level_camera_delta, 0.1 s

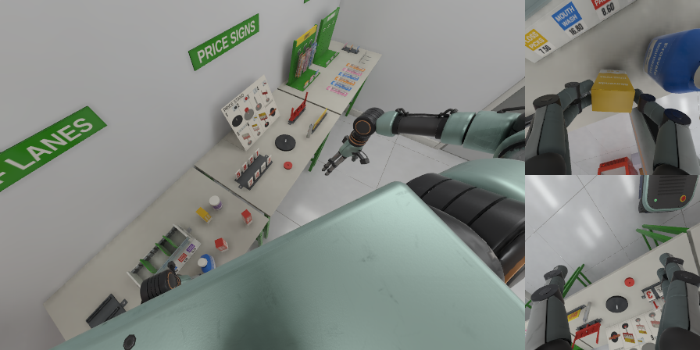R 333 620 421, 0 100 0, -91 0 -42, 126, tips 0 -75 146, 12 74 147, -12 74 147. L -296 828 -18, 0 100 0, 90 0 44, 52, tips 0 35 146, 12 -34 147, -12 -34 146. Base. Camera 911, 0 86 51, 100 0 0

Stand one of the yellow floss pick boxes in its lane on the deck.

R500500500500500500500 L500500500500500500482t500497500i500505500m500505500 B500500500
